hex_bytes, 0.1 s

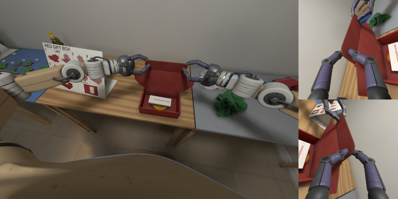R 172 304 396, -74 16 65, 34 -74 57, 0, tips 0 -7 145, 0 9 147. L -8 303 426, 91 17 39, 14 74 -66, 0, tips 0 7 145, 0 -9 147. Base. Head 10 55. Camera 1372, 0 82 57, 100 0 0

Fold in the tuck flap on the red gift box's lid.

8047AB7EF8027F2678FFF8008008008008008008008517EF80180397DFFF800800800800800800800800800800800
